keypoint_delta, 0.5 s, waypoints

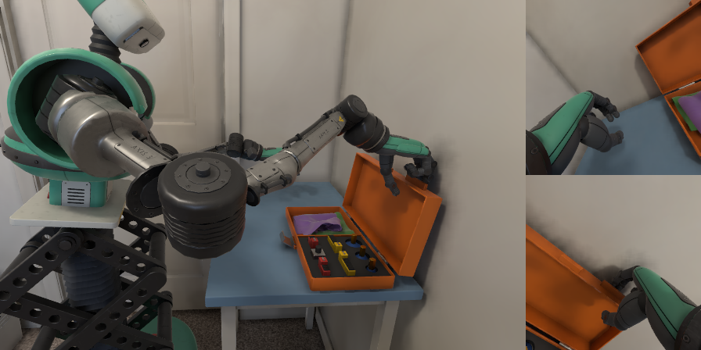R 315 204 582, 35 93 5, 92 -36 14, 43, tips 15 18 124, 24 76 126, 7 76 125, -10 40 66, -21 39 60. L 106 311 956, 53 84 9, -80 53 -29, 25, tips 15 -27 124, 24 -66 126, 7 -67 125, -10 -40 66, -21 -39 60. Base. Camera 1175, 1 31 95, 100 -3 0

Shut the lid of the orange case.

R491491498482499499477513501t500500500i499499500m500499500r500500500l500500499 L500500500496502499503497501t500501500i500499500m500500500r500500500l500500500 B500500500
